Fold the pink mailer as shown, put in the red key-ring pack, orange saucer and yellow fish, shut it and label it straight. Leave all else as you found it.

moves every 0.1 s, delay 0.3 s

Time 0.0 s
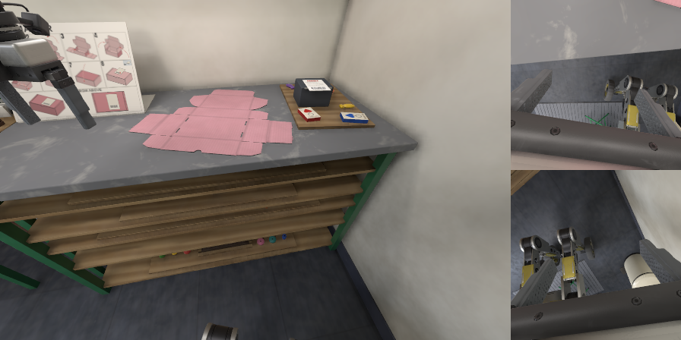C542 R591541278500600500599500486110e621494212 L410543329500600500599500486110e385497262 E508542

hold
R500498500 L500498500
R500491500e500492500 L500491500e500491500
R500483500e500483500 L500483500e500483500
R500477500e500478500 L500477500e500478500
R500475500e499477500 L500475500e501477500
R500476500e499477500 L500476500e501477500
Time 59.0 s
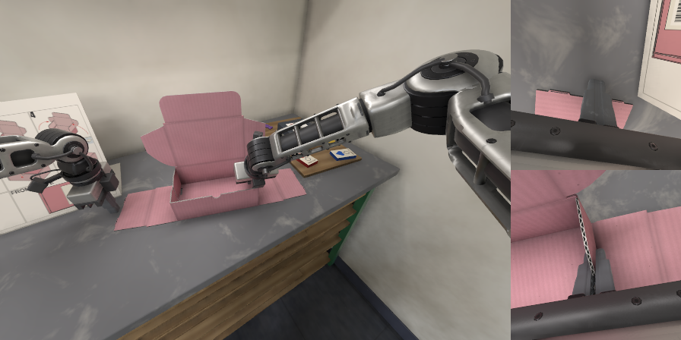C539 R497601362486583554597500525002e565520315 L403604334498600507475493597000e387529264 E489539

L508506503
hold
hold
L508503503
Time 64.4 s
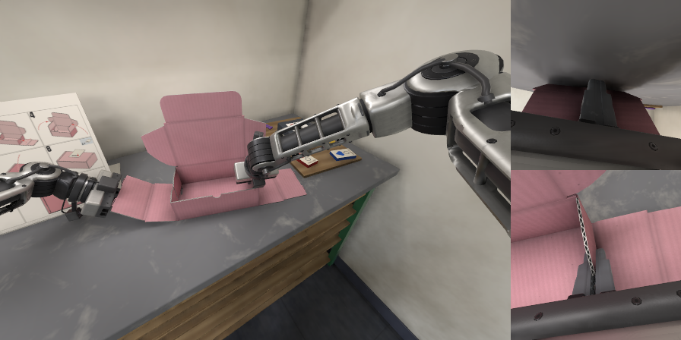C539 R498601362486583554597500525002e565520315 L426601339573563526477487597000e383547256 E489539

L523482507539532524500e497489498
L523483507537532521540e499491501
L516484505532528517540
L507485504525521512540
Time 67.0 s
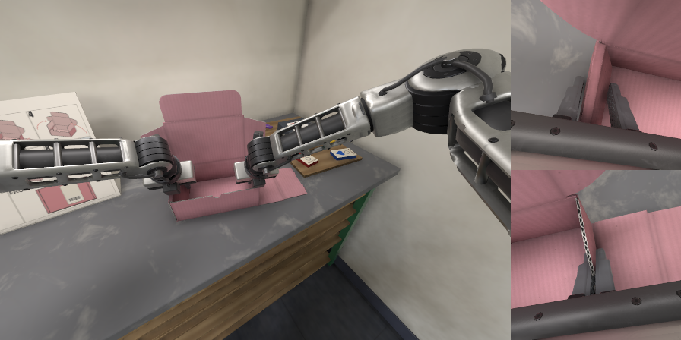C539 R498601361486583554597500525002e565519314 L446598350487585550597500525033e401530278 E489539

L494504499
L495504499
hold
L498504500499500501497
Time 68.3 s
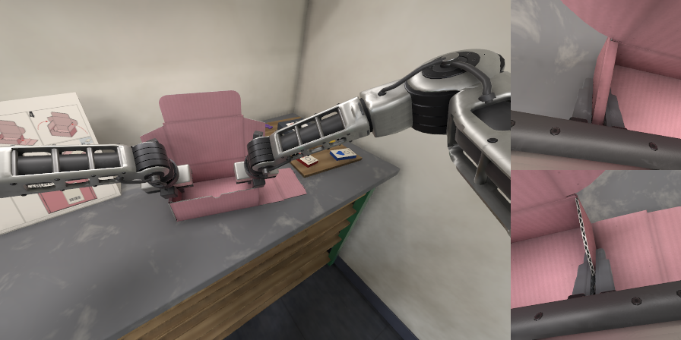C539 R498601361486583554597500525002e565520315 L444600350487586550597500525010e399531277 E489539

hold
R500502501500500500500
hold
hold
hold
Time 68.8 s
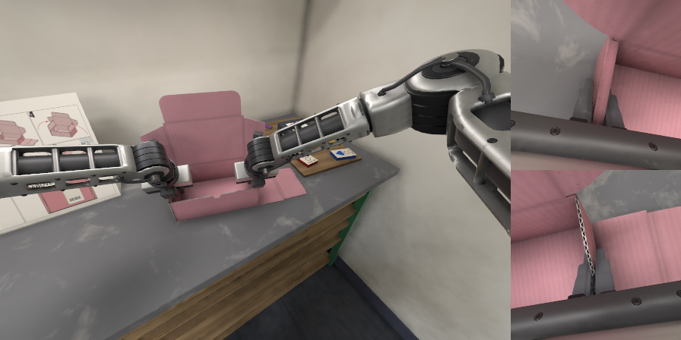C539 R498601361486583554597500525002e565520315 L444601350488586550597500525010e399531277 E489539

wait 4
R500501501500500500521
hold
hold
R499503501
hold
R499500501
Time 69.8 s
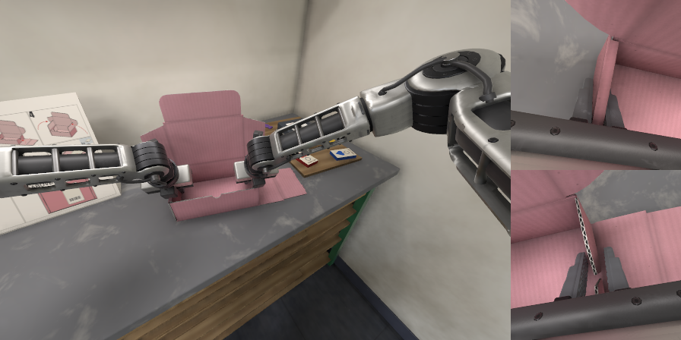C539 R498601361486583554597500525023e565519315 L444601350488586550597500525010e399531277 E489539

R499495501502500501500
R500486500498500499500
R501476499489500496500
R501470497482500495500
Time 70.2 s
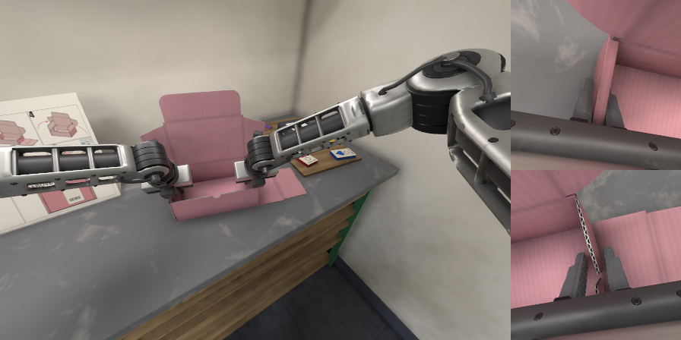C539 R498601361486583554597500525023e565519315 L444601350488586550597500525010e399531277 E489539

R500469495479500495500
R500469495479500495500 L498506501
R500469494479500495476 L498495501
R508477495484509498500 L492491500
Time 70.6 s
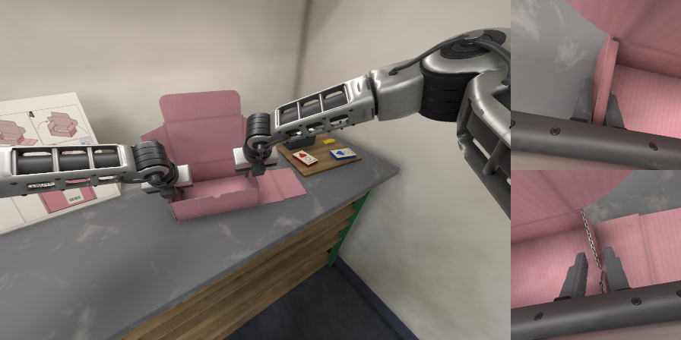C539 R498591360490590542597499525023e565514313 L444601350488586550597500525010e399531277 E489539

R521491498491525503500 L483492497
R529501501497536505500 L477497494
R531504503499539505500e523494494 L475499494
R531504503499538505500 L481505495
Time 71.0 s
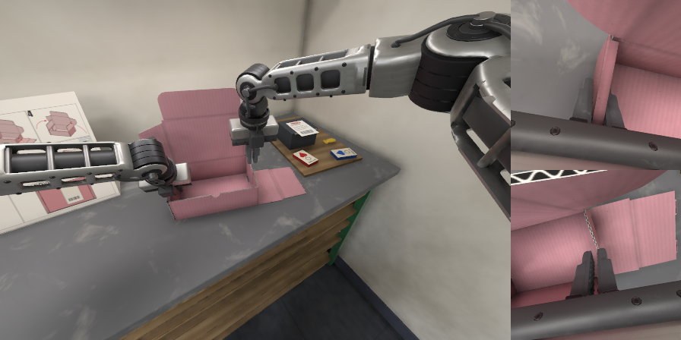C539 R500579357496599515598501520000e563511312 L442599349487586550597500525010e399530276 E489539

R531504502499538505500 L492514498
R528513504497537504500 L500515500
R524524508495536503500 L501510499
R521533512494535502500 L501510499
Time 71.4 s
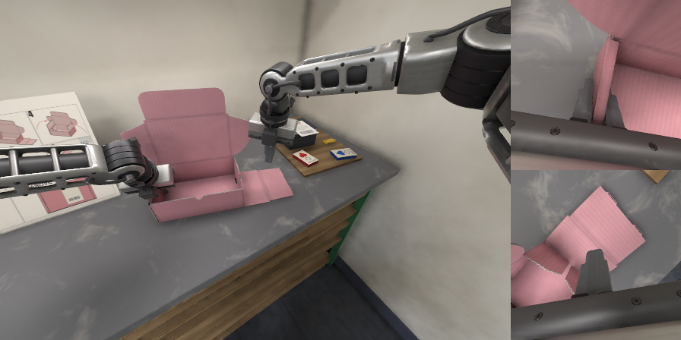C539 R511579358497599514596507472000e572509310 L433598347487585550597500525010e392529270 E489539

R521536512494534501500
R518535510494531501500e495516505
R515533509495527500500
R508526506497519500500 L501510499500500500500
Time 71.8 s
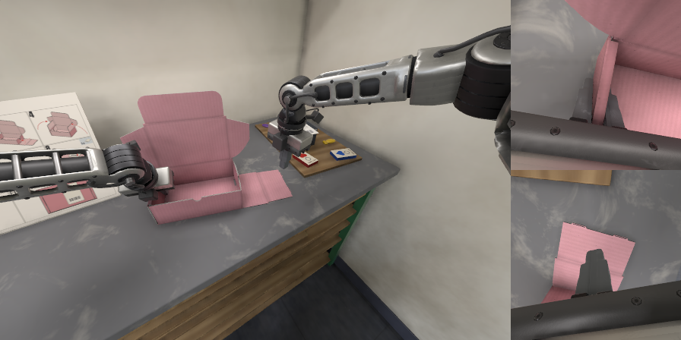C539 R524588361498600509562508422000e576513311 L432600347487586550597500525010e392530270 E489539

R502518502
R498510500
R498505501500500500500
hold
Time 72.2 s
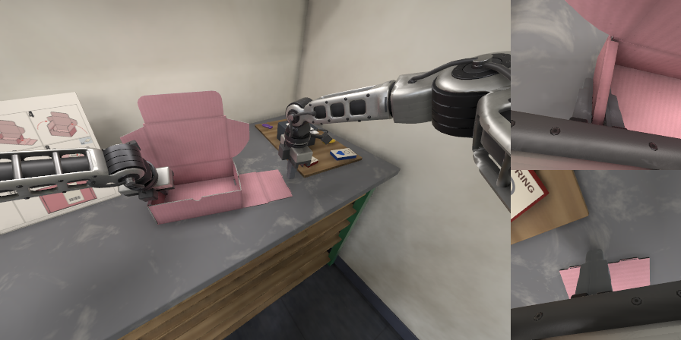C539 R530602365500600502526502404000e574520313 L432600347487586550597500525010e392530270 E489539

hold
R496502500 L501513499
R491503498 L501515499
R486503497 L501516499
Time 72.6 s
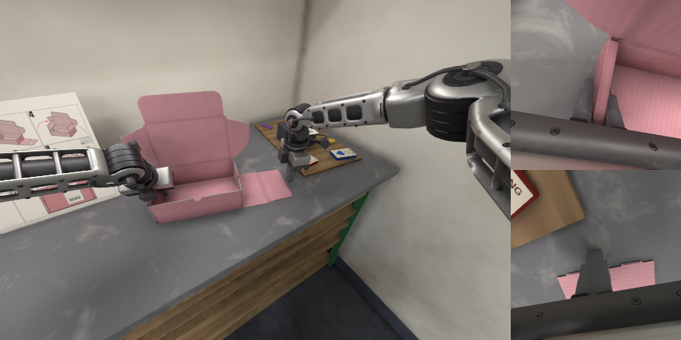C539 R530604365500600502525502403000e573522313 L432600347487586550597500525010e392530271 E489539

R484503496
R487503497
R488502497499500502500
R488500498498500507500 L501515500
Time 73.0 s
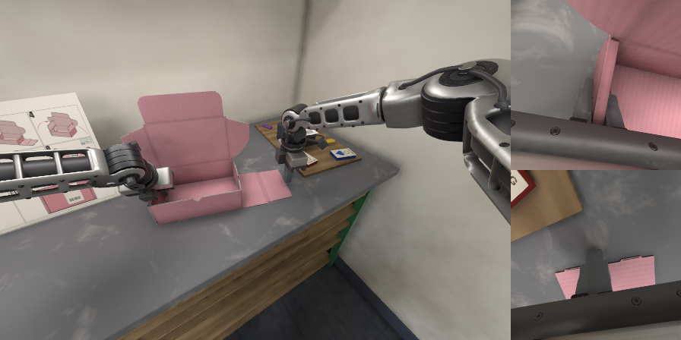C539 R527604364500600502525502403000e571522314 L432601348487586549597500525010e392531271 E489539

R488497498497499512500
R487495498495499518500
R487495497494499522500
R488495497494499524500
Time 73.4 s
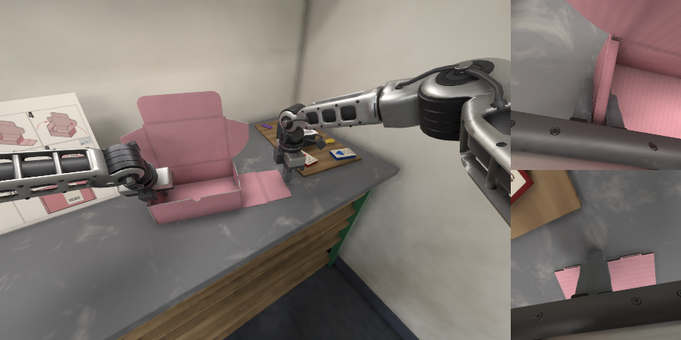C539 R527604364501600503524502403000e571522314 L432601347487586549597500525010e392531271 E489539

R489495497494499525500
R489494497494499524500
R489495498494499521500
R492497499496499513500
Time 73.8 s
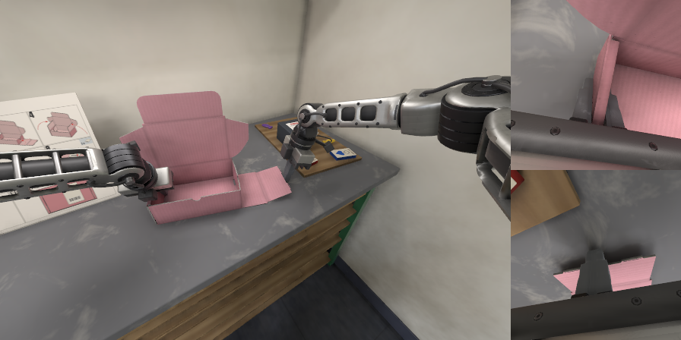C539 R525602364473596496523502403000e581527312 L432601347487586549597500525010e392531271 E489539

hold
R498500500500500502500
hold
hold
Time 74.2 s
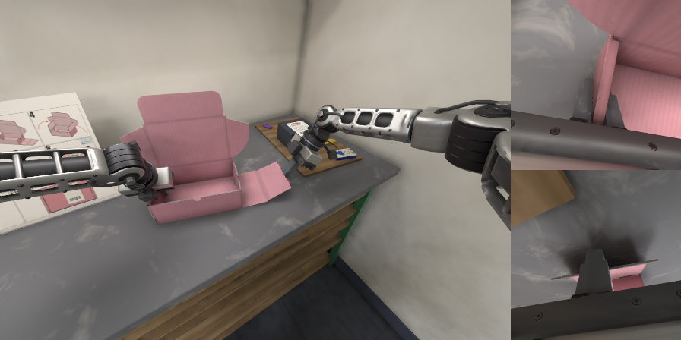C539 R523599363449585489523502403000e586534310 L432601348487586549597500525010e392531271 E489539

R492500499500501506500
R484500497501503512500
R477504495499503518500
R473508495496501520500
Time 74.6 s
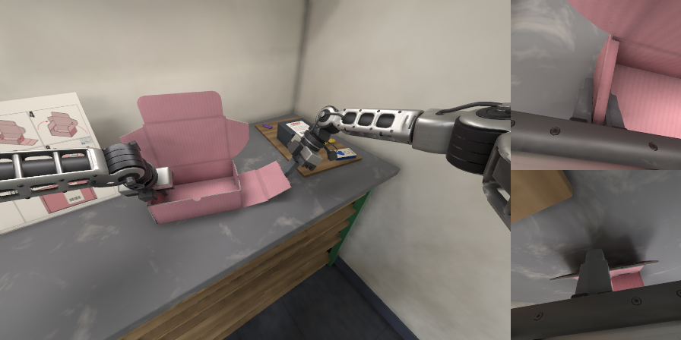C539 R522599363446584489524502403000e587534309 L432601347487586549597500525010e392531271 E489539

R474509494496499515500
R479506497498499508500e492509502
R485502498502498504500
R488500498508494502500
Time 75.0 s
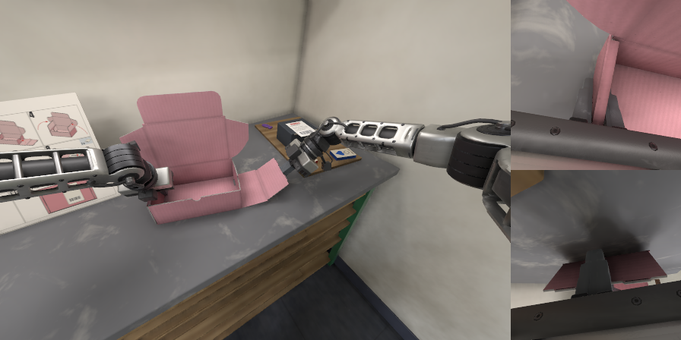C539 R516599361431571491519506402000e589542308 L432601348487586549597500525010e392531271 E489539

R490493498521484501500
R489487498534474501500
R485482498542469499500
R480481496545468497500
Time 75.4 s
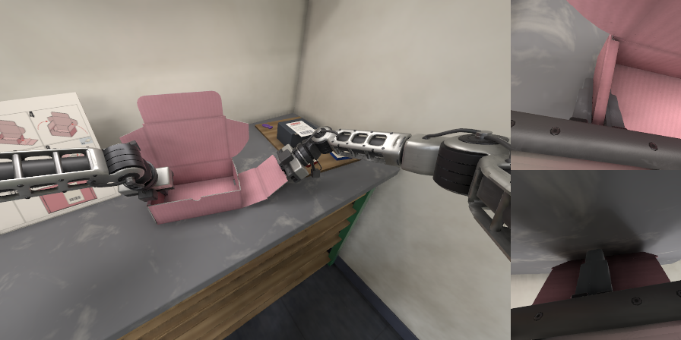C539 R507601359423563488523511403000e587544308 L432601347487586549597500525010e392531271 E489539

R476481495545468497500e500485502
R476483495543469499540
R483484497536473500540
R492484500528479501536
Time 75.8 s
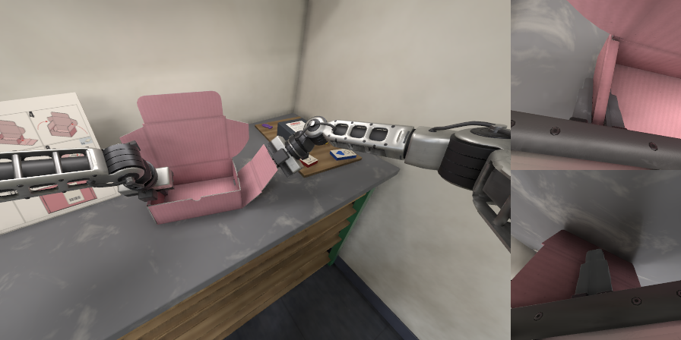C539 R501593358428569495558557442000e588541308 L432601347488586549597500525010e392531271 E489539

R498491501515488501500
hold
R499502501
R499502501500500500500
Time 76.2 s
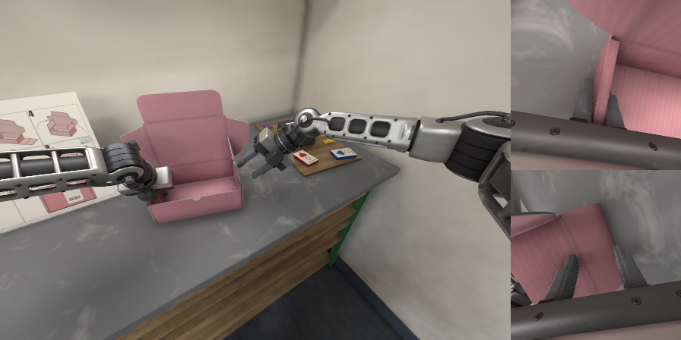C539 R494586356429570504570572500047e589538308 L432600347488586549597499524010e392530271 E489539

hold
hold
R500502501499500500500
hold
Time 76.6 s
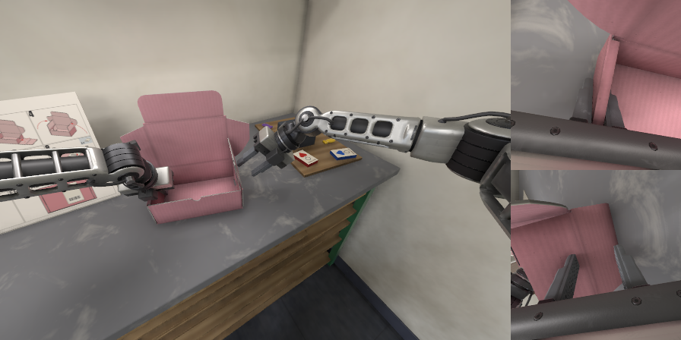C539 R494585356428569505569572511047e589538308 L432600347488586549597500524010e392530271 E489539

R489501500503499494500
R469500498510498483500
R462502499515499474508
R471505501517502470500
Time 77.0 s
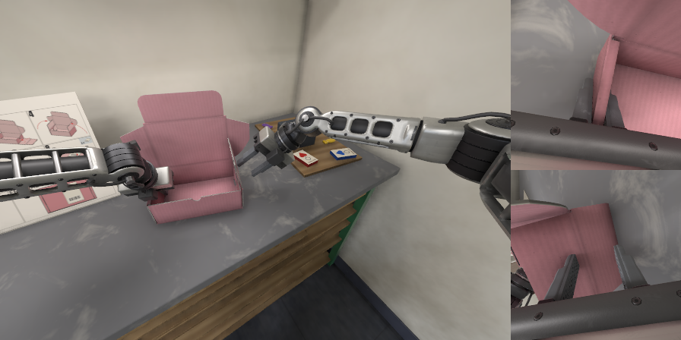C539 R494585356428569505569571511048e589538308 L432600347488586549597500524010e392530271 E489539

R487512505519504468500e445458507
R496517508521504468500
R500519510520503475492
R503520511516502485500
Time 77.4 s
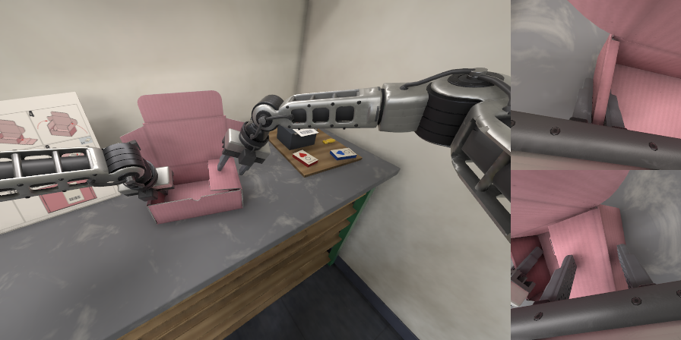C539 R482586355458588523590537523055e572525314 L432600348488586549597500525010e392531271 E489539

R505517509510501494484
R504513505505500498500
R504511503502500500496
R504513503
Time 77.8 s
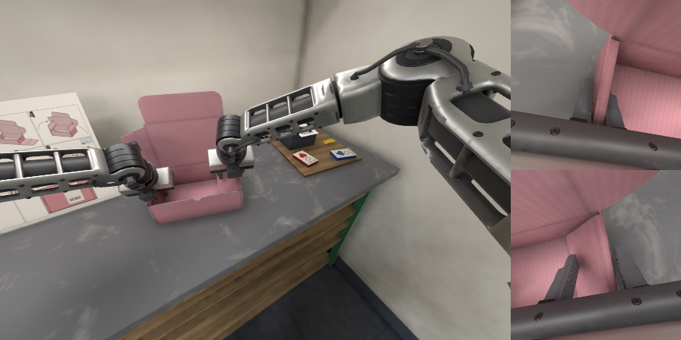C539 R483594359487587548597501524037e553516315 L432601348488586549597500525010e393531271 E489539

R504512503
R503508502
R505506502499500499467
R506505503
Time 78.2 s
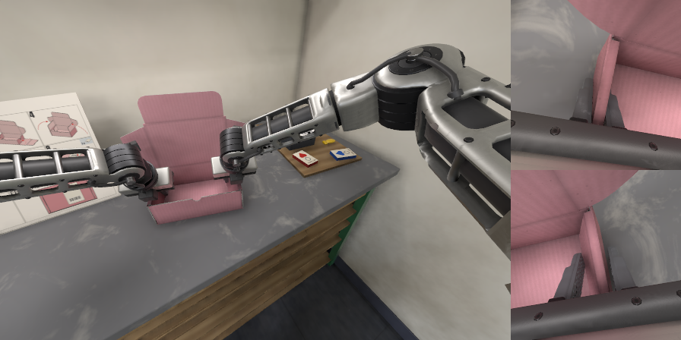C539 R484598360487585551597501524032e553518315 L432601348488586549597500525010e392531271 E489539

R507504503
R507504503
R505504503
R503504502
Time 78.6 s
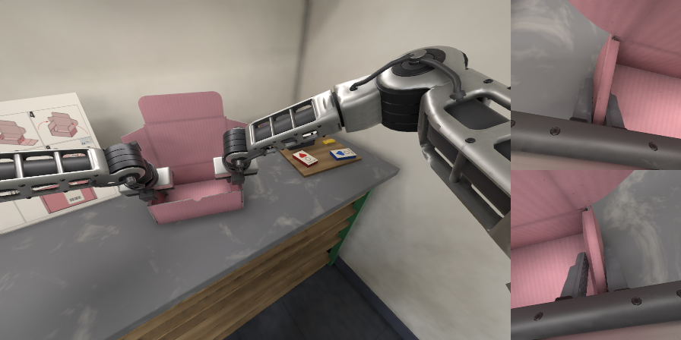C539 R485598360485585550597503524020e554519315 L432601348488586549597500525010e393531271 E489539

R502504502500500499497
R501505502
R501508502
R501512502
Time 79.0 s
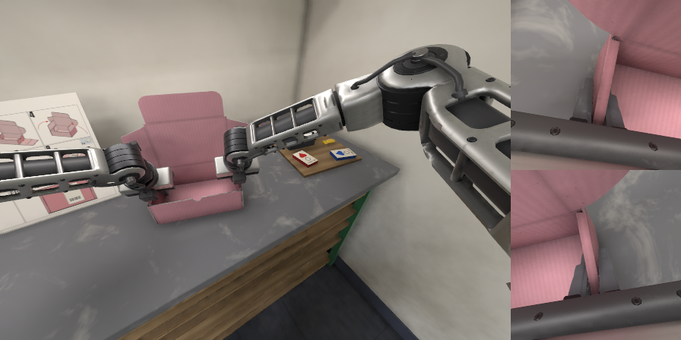C539 R486598360487585550597500524009e555518315 L432601348488586549597500525010e393531271 E489539

R501516502
R501520502499500500508
R502521501
hold
hold
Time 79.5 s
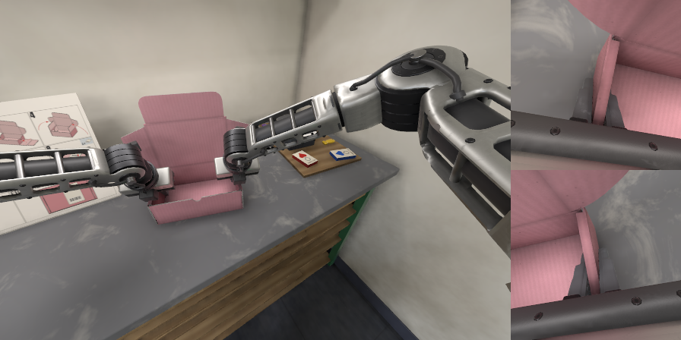C539 R486598361487585551597500524009e554519316 L432601348488586549597500525010e393531271 E489539

R501511502
hold
R501508502 L500510500
R501502502 L499503501
R499499501501499500500 L498500498
R496498500501496500500 L497499492502497501500
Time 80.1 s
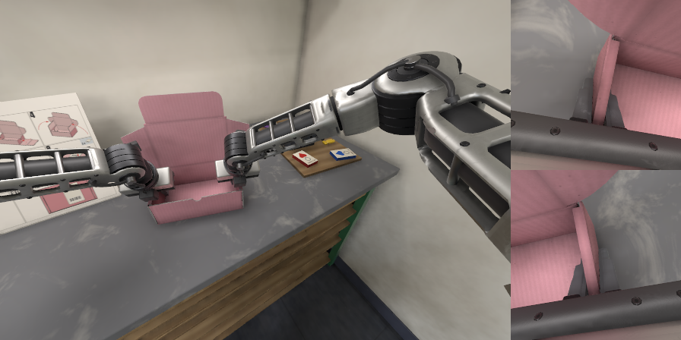C539 R486601360487586550597500524009e554520316 L432601348488586549597500525010e393531271 E489539

R492498498501492500500 L495500483501492501500
R487499495500489500500 L493501474501489500500
R484500493500488500500 L491502469500488500500
R483500492500487500500 L492502468500487501500
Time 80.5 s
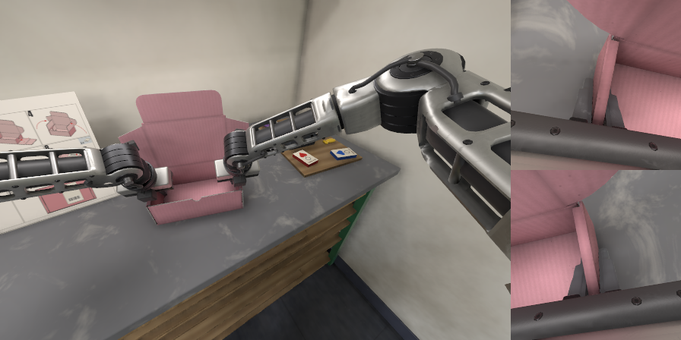C539 R486600359487586550597500525009e555519315 L432600346487586549597500525010e392530269 E489539

R483500492500487500500 L493502469500487501500
R482500491500487500500 L494502468500487500500
R481500491500487500500 L494502468500487500500
R481500491500487500500 L495502469500487501500
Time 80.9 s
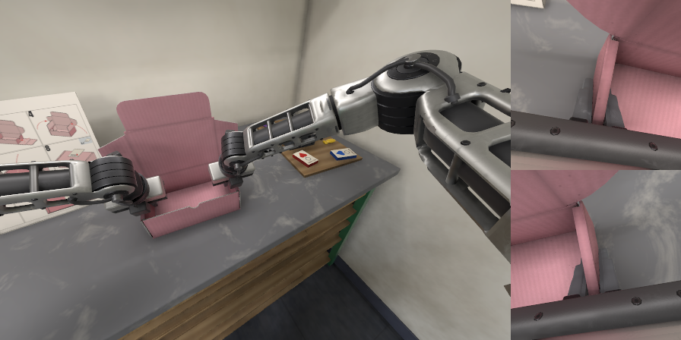C539 R479600357478586547590500543009e554520315 L429600334478586547590500543010e388530265 E489539

R481501490501488501500 L496502469500487501500e496499495
R481501489500488501500 L496502469500487501500
R480500489500487500500 L497502469500487500500
R479500489501487500500 L498502470500487500500
